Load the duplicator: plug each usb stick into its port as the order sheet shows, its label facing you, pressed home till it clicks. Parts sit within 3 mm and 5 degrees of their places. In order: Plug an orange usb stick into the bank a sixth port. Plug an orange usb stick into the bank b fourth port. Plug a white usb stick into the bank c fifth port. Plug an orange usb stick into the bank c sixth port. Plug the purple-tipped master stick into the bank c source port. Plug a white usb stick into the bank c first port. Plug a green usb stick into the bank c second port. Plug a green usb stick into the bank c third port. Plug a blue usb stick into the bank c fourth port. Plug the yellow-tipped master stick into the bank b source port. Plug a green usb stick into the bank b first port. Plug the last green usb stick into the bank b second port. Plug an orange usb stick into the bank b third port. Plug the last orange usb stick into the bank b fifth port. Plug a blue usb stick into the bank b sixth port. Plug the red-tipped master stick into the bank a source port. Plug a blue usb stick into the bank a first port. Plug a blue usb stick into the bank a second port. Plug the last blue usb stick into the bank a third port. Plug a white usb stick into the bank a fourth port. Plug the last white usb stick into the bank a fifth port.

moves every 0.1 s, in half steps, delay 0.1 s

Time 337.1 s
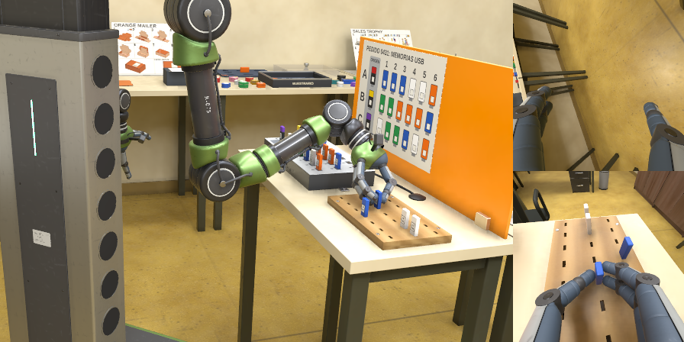C518 R576617561509562422402490481008t500487645i512512646m488512647e480611568 L407642704527569567474572436126t500575645i512426647m488426647e365612600

Rt500505498i500497499m500496499
Rt500508496i500495498m500494497
hold
R499496499i500494498
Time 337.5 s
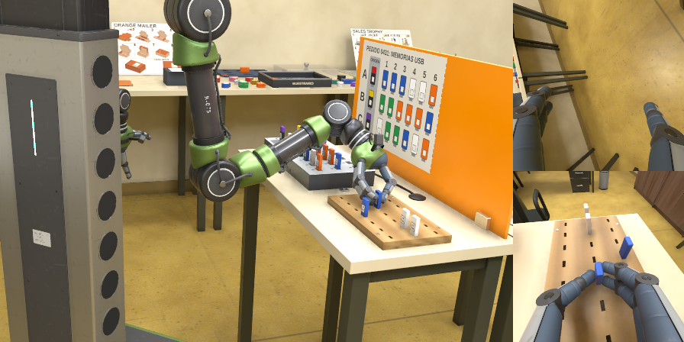C518 R576617561509562422402490481005t500489644i512512646m488511646e480611568 L407642704527569567474572436126t500575645i512426647m488426647e365612600

R499484499t500507498
R499468499m500494498
R500446500
R499430501
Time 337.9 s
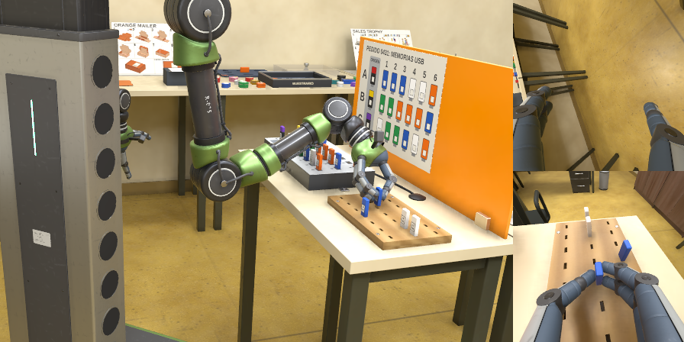C518 R576614561509562422402490481005t500489645i512511646m488511646e481611568 L407642704527569567474572436126t500575645i512426647m488426647e365612600

R497422511
R492424528
R488436561
R482450592
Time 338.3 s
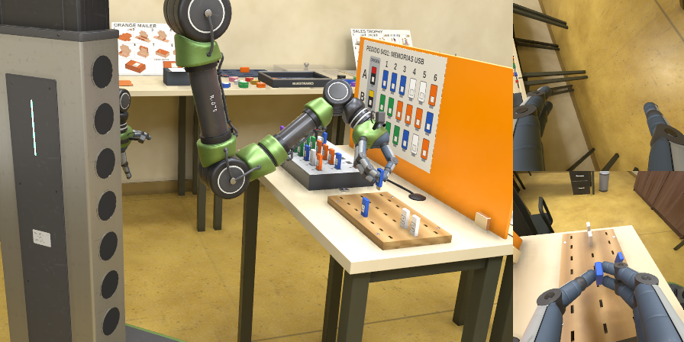C518 R576602563509562422402491481005t500489645i512511646m488511646e486610570 L407642704527569567474572436126t500575645i512426647m488426647e365612600

R477462618
R474470632
R473476639
R471476640
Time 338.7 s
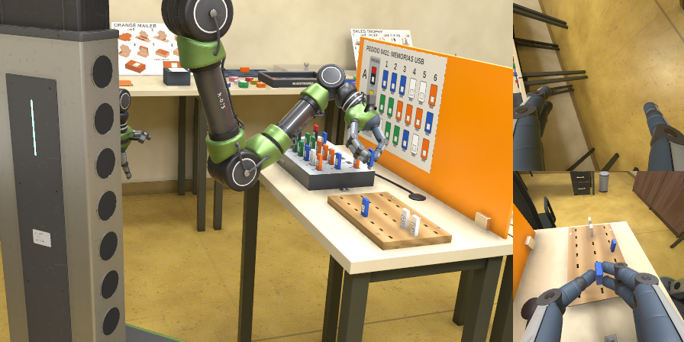C518 R573596582509562422402491481005t500489645i512511646m488511646e491608578 L407642704527569567474572436126t500575645i512426647m488426647e365612600

R471478640
R471478640
R473478642
R473476642
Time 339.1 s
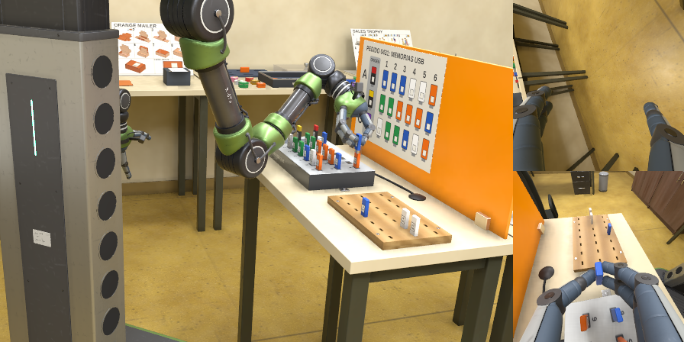C518 R569593604509562422402490481005t500489645i512511646m488511646e496604590 L407642704527569567474572436126t500575645i512426647m488426647e365612600

R473476642
R471476640
R471478640
R473478639501498499500
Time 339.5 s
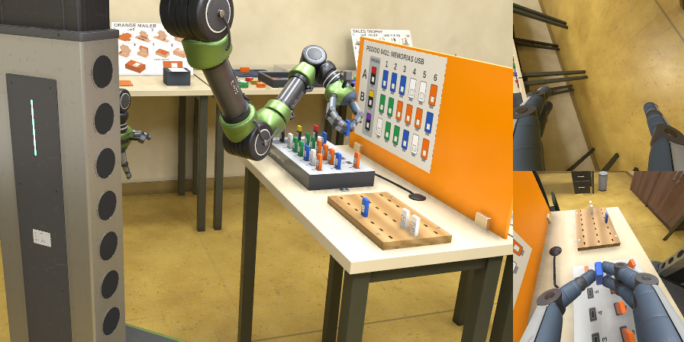C518 R565590627509562422402490481005t500489645i512511646m488511646e499597604 L407642704527569567474572436126t500575645i512426647m488426647e365612600

R474480635
R476486627
R478504605
R482528581
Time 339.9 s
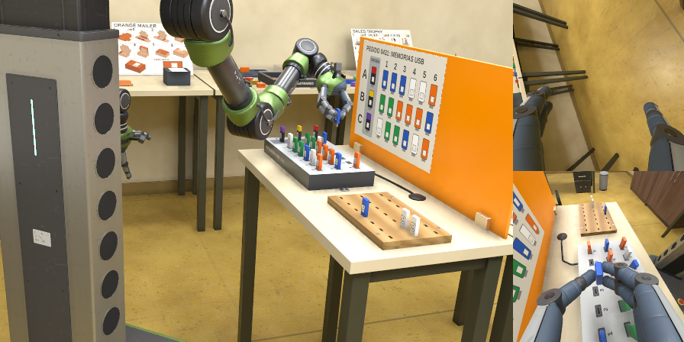C518 R561587649510562422402491480005t500489645i512511646m488511646e500587618 L407642704527569567474572436126t500575645i512426647m488426647e365612600

R489552548
R493568524
R497572506
R499566499
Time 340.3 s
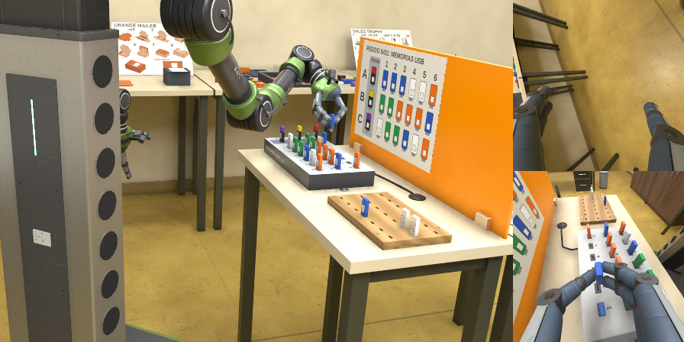C518 R559595657510562422402491480005t500489645i512511646m488511646e499583623 L407642704527569567474572436126t500575645i512426647m488426647e365612600

R499552499
R499536499
R499520499
R499510499
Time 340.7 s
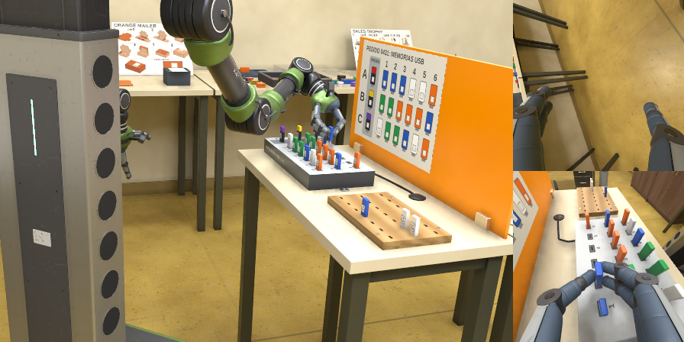C518 R559604657510562422402491480005t500489645i512511646m488511646e498585621 L407642704527569567474572436126t500575645i512426647m488426647e365612600

hold
hold
hold
R500508494500494500500t500509496i500492497m500492497
R501516493500490500500t500517491i500486494m500486494
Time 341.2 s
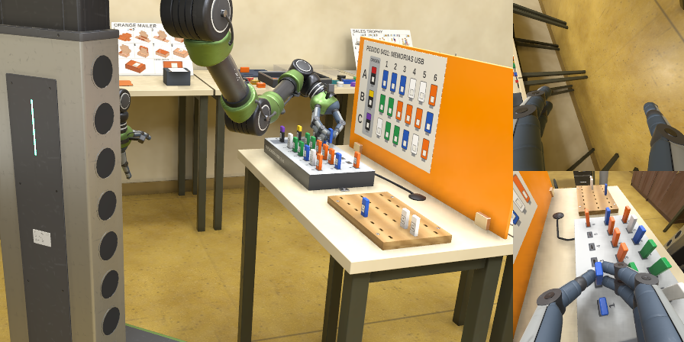C518 R559605657510562422402491480005t500489645i512511646m488511646e498585621 L407642704527569567474572436126t500575645i512426647m488426647e365612600

R500520492t500524486i500481490m500481491
R500516494i500480490m500481491
R500514497
R499516499m500480491
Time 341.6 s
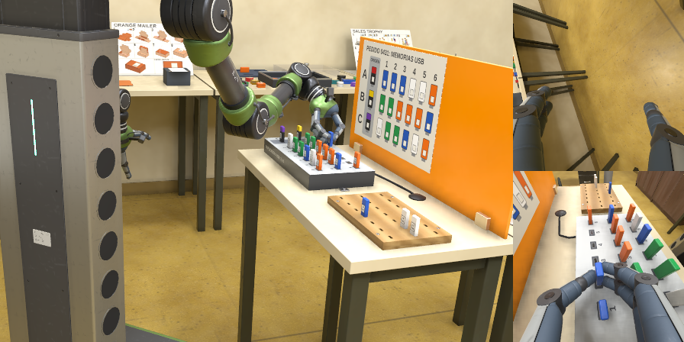C518 R560607656513562423403491476003t500491644i512510646m488510646e497587619 L407642704527569567474572436126t500575645i512426647m488426647e365612600

R499520499
R499524499
R500524497
R500520497500500500500
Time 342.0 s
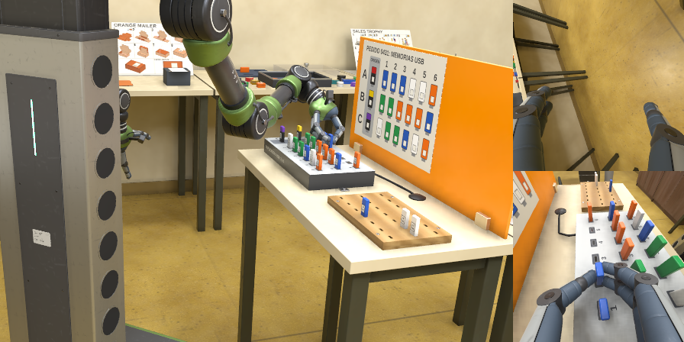C518 R559609656514562423403491476003t500491644i512511645m488510646e497587619 L407642704527569567474572436126t500575645i512426647m488426647e365611600

R500508497
R499496499
hold
R499496499
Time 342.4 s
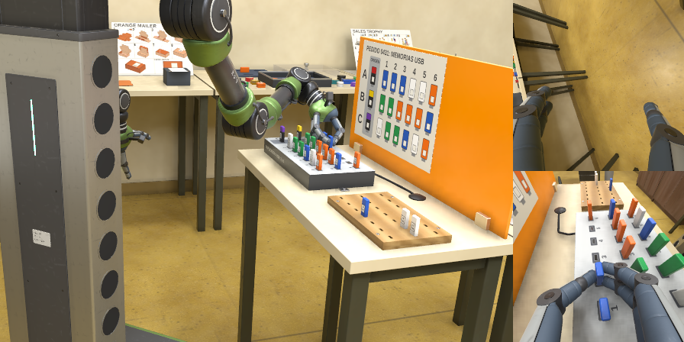C518 R560610656514562423403491476003t500491644i512510645m488510646e497588619 L407643704527569567474572436126t500575645i512426647m488426647e365612600

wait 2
Rt500511495i500490496m500489496
R499498499t500501500i500499500m500499500
Rt500499500i500501500m500501500
R500494497t500498500i500503500m500503500
R500482497t500497499i500503499m500503499
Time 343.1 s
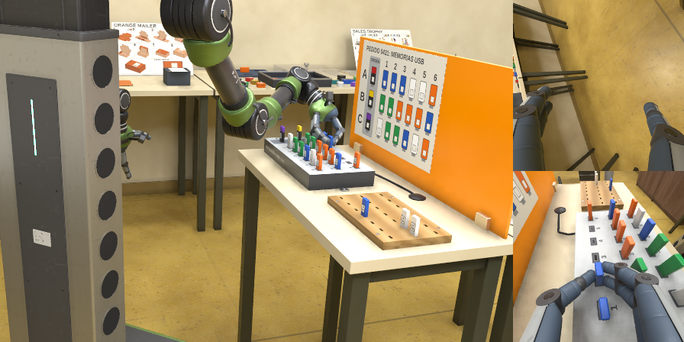C518 R559610656514562423403491476006t500489645i512512646m488512647e497588619 L407642704527569567474572436126t500575645i512426647m488426647e365612600

R500468497
R499446499m500503500
R499430496t500498501i500502501
R501426479t500497501
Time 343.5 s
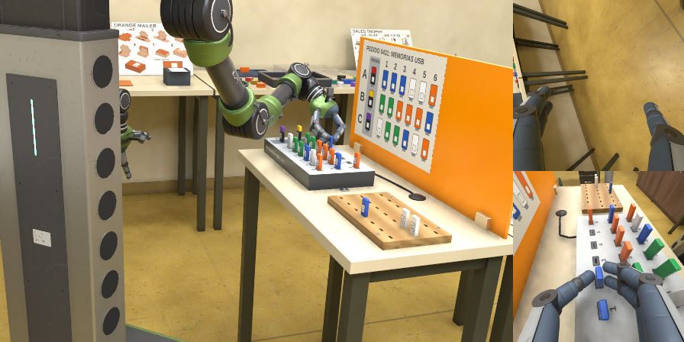C518 R560606656514562423403491476012t500486644i512514645m488515646e497587619 L407642704527569567474572436126t500575645i512426647m488426647e365612600

R502434455t500497501i500502501
R504456419m500501500
R505478390500502500500t500498501
R507496367
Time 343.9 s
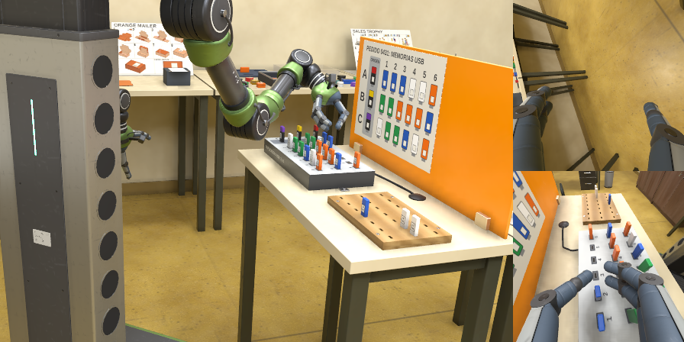C518 R560596651514562423403492476016t500483645i512516646m488516646e497589617 L407643704527569567474572436126t500575645i512426647m488426647e365612600

R509504357
R509508354499502501500
R507508353499504501500
R507510353
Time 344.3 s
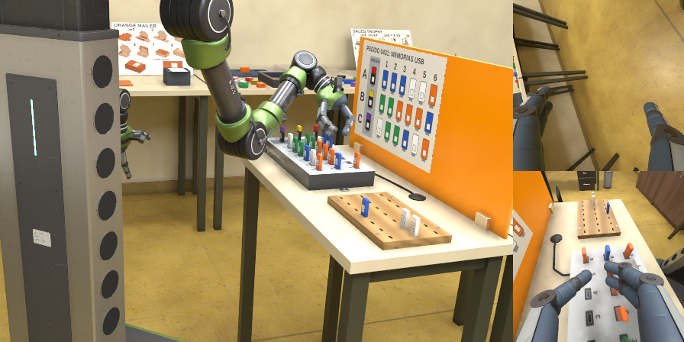C518 R561596629513563423403491476018t500482645i512516646m488517646e495598603 L407642704527569567474572436126t500575645i512426647m488426647e365612600

R507510353
R507510353499502499500
R507508353
R506508351499502499500
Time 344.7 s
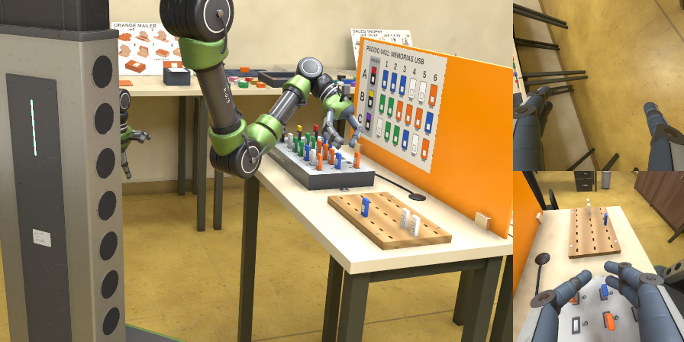C518 R563597606512563423403491478018t500482645i512517646m488517646e491605589 L407642704527569567474572436126t500575645i512426647m488426647e365612600

R506510351499504501500
R507510353
R507510353
R507510353
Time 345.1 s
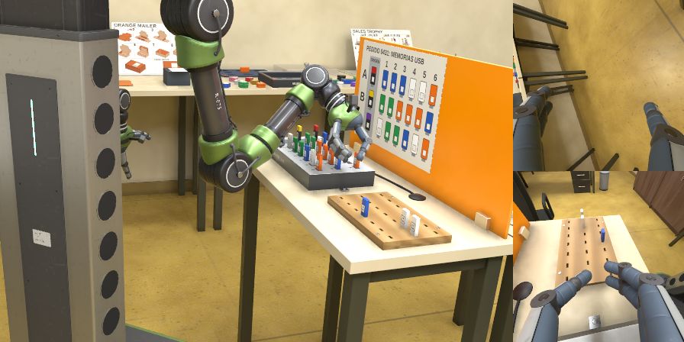C518 R564599583510563423403490479018t500482645i512517646m488517646e485609576 L407642704527569567474572436126t500575645i512426647m488426647e365612600

R507510356499502499500
R506514363
R505520378
R504538408
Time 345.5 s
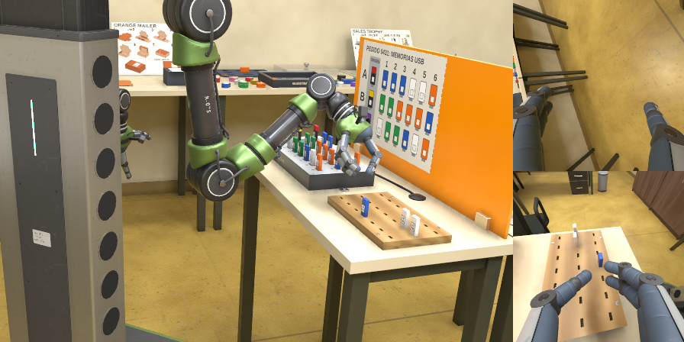C518 R566601560509562422402490481018t500482645i512517646m488517646e478611567 L407642704527569567474572436126t500575645i512426647m488426647e365612600

R501556439500500500500
R500564469
R498562484
R497550494
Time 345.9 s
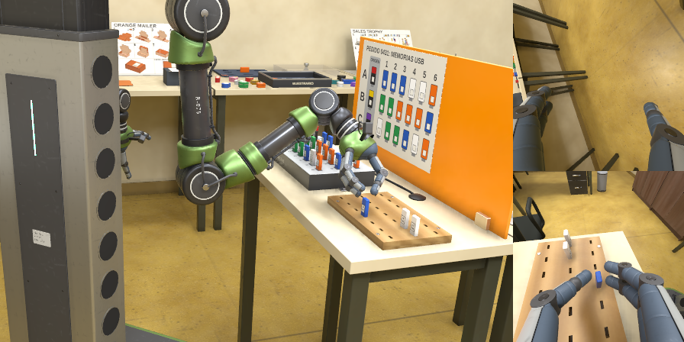C518 R566609548509562422402490481018t500482645i512517646m488517646e471612564 L407642704527569567474572436126t500575645i512426647m488426647e365612600

R497536497
R499522499
hold
hold
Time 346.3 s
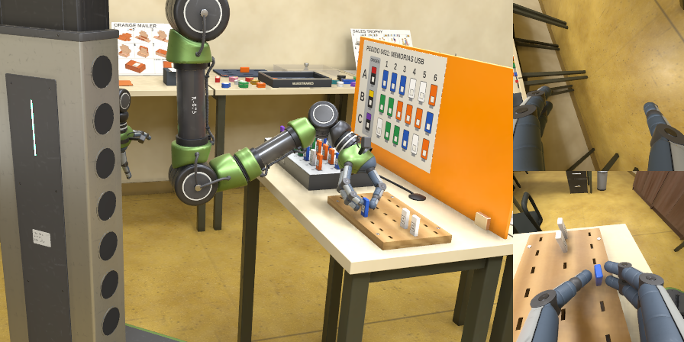C518 R566616547509562422402490481018t500482645i512517646m488517646e468612562 L407642704527569567474572436126t500575645i512426647m488426647e365612600

R499500499
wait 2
R499500499t500502499i500499500m500499500
R499502499t500505498i500497499m500497499
Rt500505500i500496500m500496500
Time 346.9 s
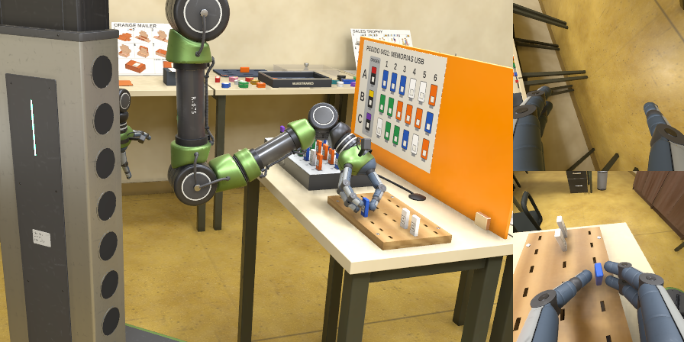C518 R566616547509562422402490481016t500483645i512516646m488516646e468612562 L407642704527569567474572436126t500575645i512426647m488426647e365612600

Rt500503501i500496501
Rt500502501i500497501m500497501
Rt500503500i500496500m500496500
Rt500503499i500497499m500498500
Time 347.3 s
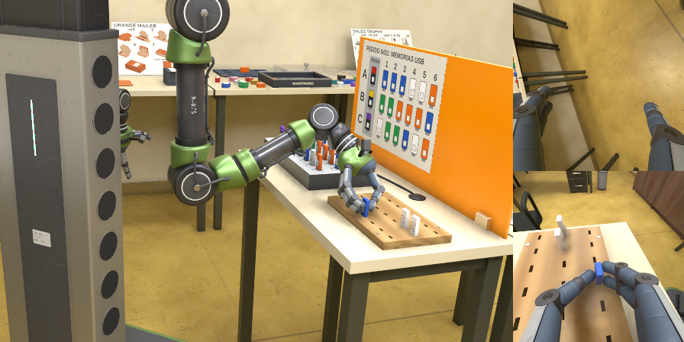C518 R566617547509562422402490481008t500487645i512512647m488513647e468612562 L407642704527569567474572436126t500575645i512426647m488426647e365612600

Rt500506498i500495498m500496499
Rt500508496i500494497m500495497
R499496499
R499484499t500508497i500494498m500494498
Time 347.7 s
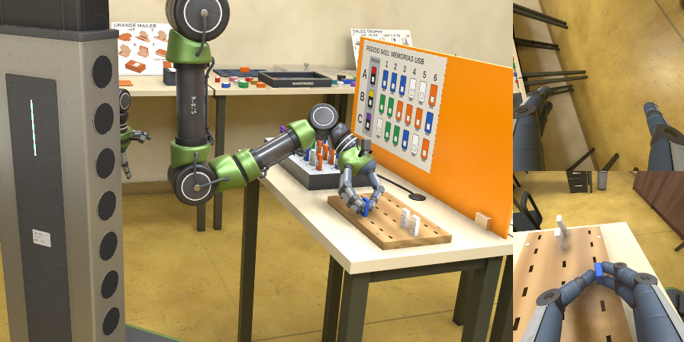C518 R566617547509562422402490481005t500489645i512511646m488511646e468612562 L407642704527569567474572436126t500575645i512426647m488426647e365612600

R499466499
R499442499
R499426501
R497420517
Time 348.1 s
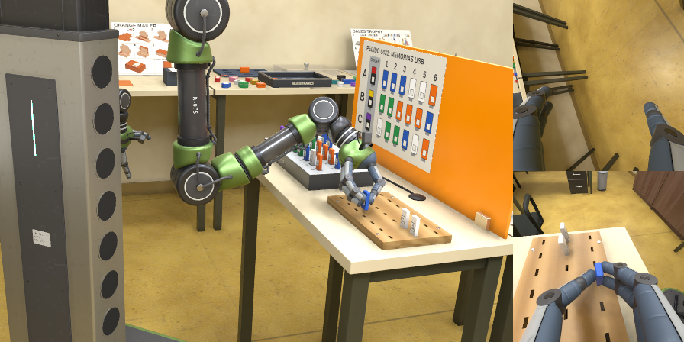C518 R566611547509562422402490481005t500489645i512511646m488511646e469612563 L407642704527569567474572436126t500575645i512426647m488426647e365612600

R497424540
R495440576
R495454610
R494468634
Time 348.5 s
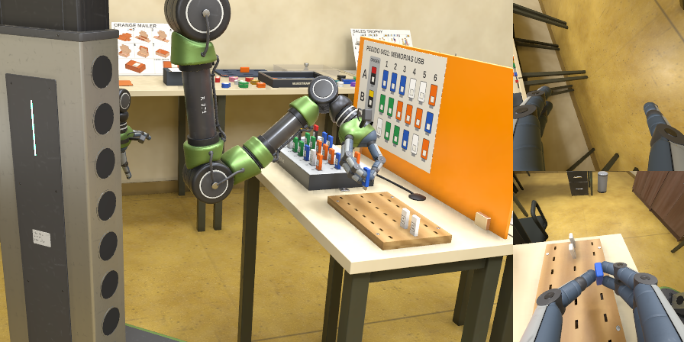C518 R566600555509562422402490480005t500489645i512511646m488511646e476611566 L407642704527569567474572436126t500575645i512426647m488426647e365612600

R491474646
R490478650
R491480651
R493480653
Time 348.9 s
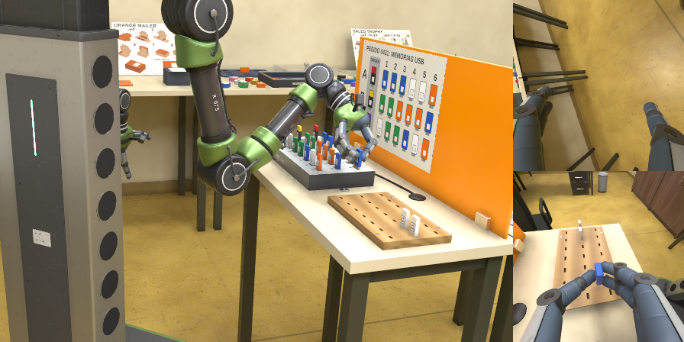C518 R565596578509562422402490480005t500489645i512511646m488511646e485609574 L407642704527569567474572436126t500575645i512426647m488426647e365612600

R493480653
R493480653
R491480651
R491480651
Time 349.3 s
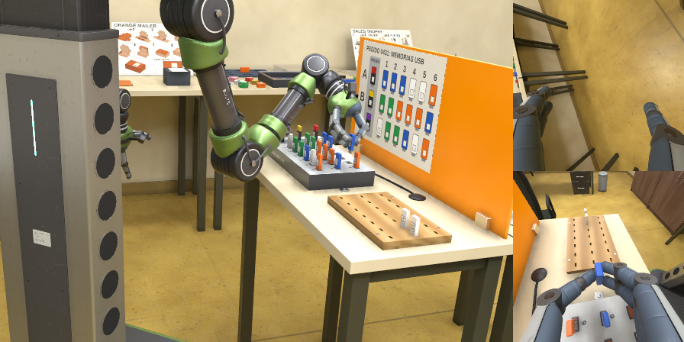C518 R564593602509562422402490481005t500489645i512511646m488511646e493605588 L407642704527569567474572436126t500575645i512426647m488426647e365612600

R491480651
R491480651
R491482649501498499500
R493490639
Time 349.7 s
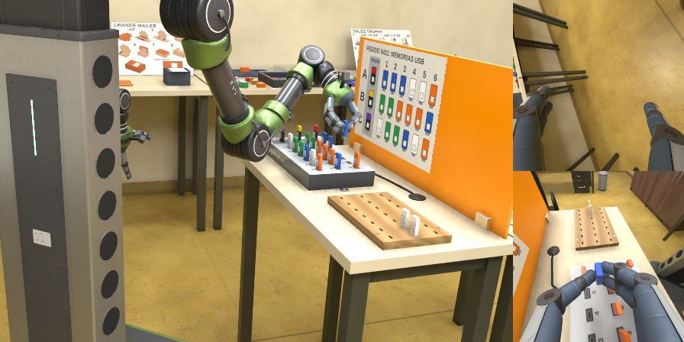C518 R564590627509562422402490481005t500489645i512511646m488511646e498597603 L407642704527569567474572436126t500575645i512426647m488426647e365612600

R492502622
R494530586
R495556551
R497570520
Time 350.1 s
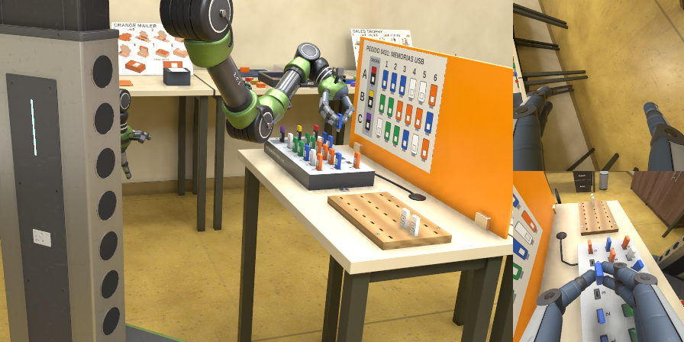C518 R563592645510562422402491480005t500489645i512511646m488511646e500589616 L407643704527569567474572436126t500575645i512426647m488426647e365612600

R497568506
R500556500
R499542499
R499524499
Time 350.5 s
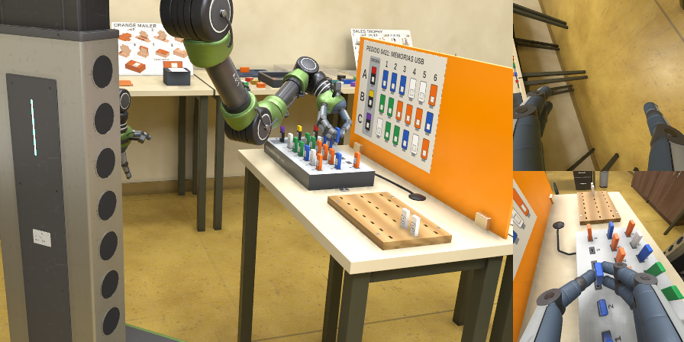C518 R563602647510562422402491480005t500489645i512511646m488511646e499590615 L407642704527569567474572436126t500575645i512426647m488426647e365612600

hold
hold
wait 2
R500508494503500500500t500513494i500488495m500488495
R501518493t500521488i500482491m500482491
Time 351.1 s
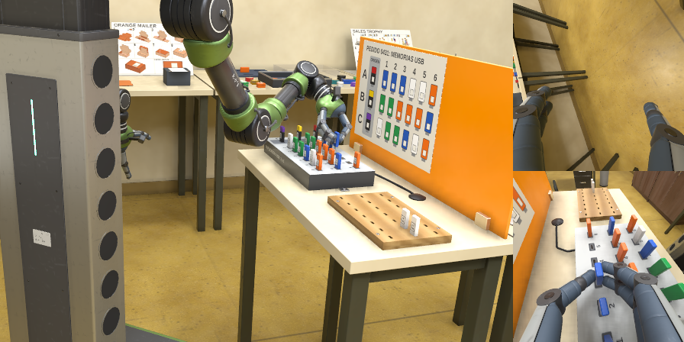C518 R562605647510562422402491480005t500489645i512511646m488511646e498591614 L407642704527569567474572436126t500575645i512426647m488426647e365612600

R501520493503502500500t500524486i500480490m500480490
R500518494
R500516497t500523487
R500516497
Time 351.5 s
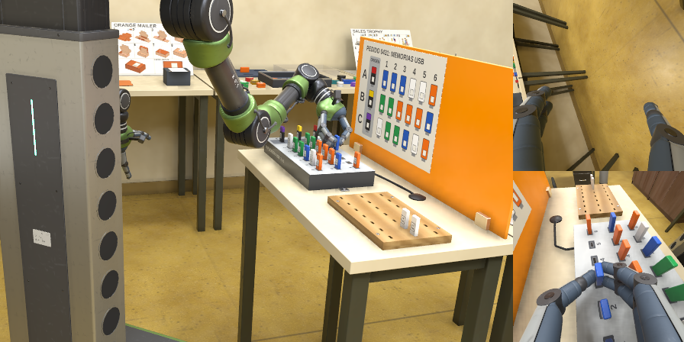C518 R563607646510563423402491480003t500490644i512510646m488510646e498591613 L407642704527569567474572436126t500575645i512426647m488426647e365612600

R499520499
R499524499
R499526499
hold
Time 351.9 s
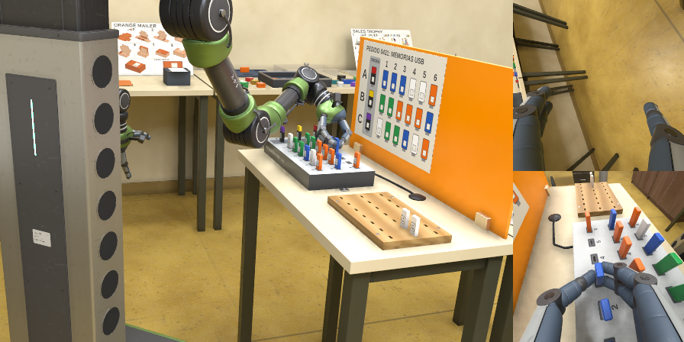C518 R563609646510563423402491481003t500491644i512510646m488510646e498591613 L407642704527569567474572436126t500575645i512426647m488426647e365611600

R500508497
R499498499
R499496499
hold
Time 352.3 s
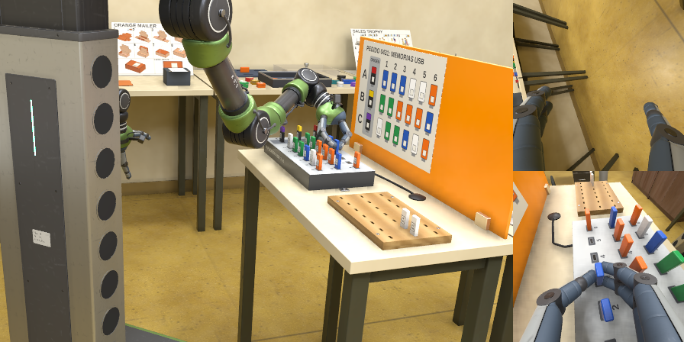C518 R563610646510563423402491481003t500491644i512510646m488510646e498592613 L407642704527569567474572436126t500575645i512426647m488426647e365612600

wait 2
R499498499t500512494i500490496m500490496
Rt500501500i500499500m500499500
Rt500499500i500501500m500501500
R499496499t500498500i500503500m500503500
R499484499t500497499i500503499m500504499
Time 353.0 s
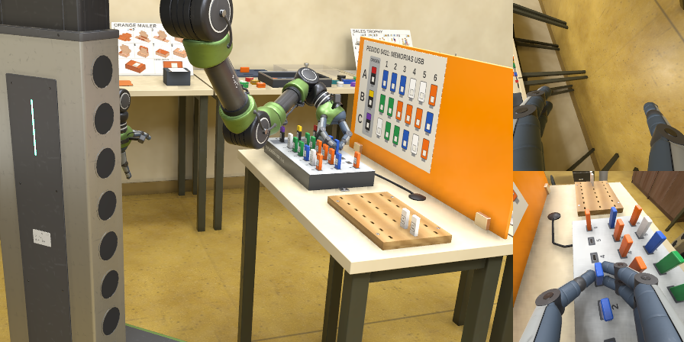C518 R563610646509563423402491481007t500488644i512512647m488512646e498592613 L407642704527569567474572436126t500575645i512426647m488426647e365612600

R499468499m500503500
R499444499i500502500m500502500
R500430494t500498501i500503501
R505430472t500497502m500501501
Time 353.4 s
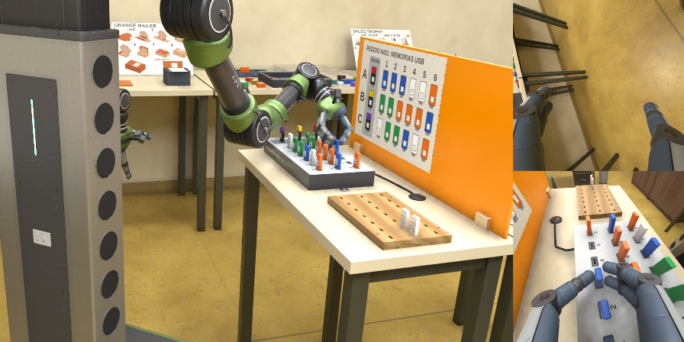C518 R563605646509563423402491480012t500486644i512514646m488515646e498591613 L407642704527569567474572436126t500575645i512426647m488426647e365612600

R512442442m500502500
R519464407t500498501
R523482380m500501500
R526496363
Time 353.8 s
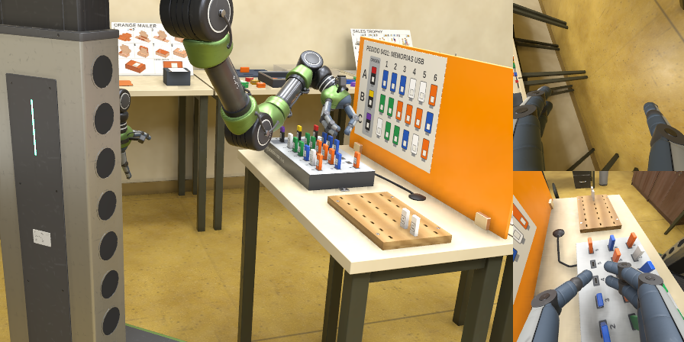C518 R565596637509564424402491480017t500483645i512516647m488517646e499592611 L407642704527569567474572436126t500575645i512426647m488426647e365612600

R527502356497500500500
R529506354
R529506354
R529508354
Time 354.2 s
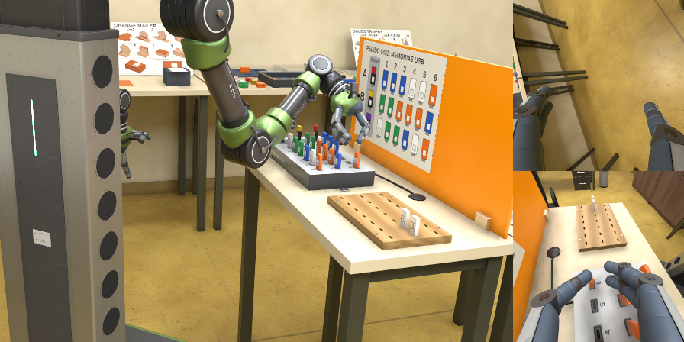C518 R570597615509563423402491481017t500483645i512516647m488517646e498600598 L407642704527569567474572436126t500575645i512426647m488426647e365612600

R529506354
R529506354
R527506356
R527506356
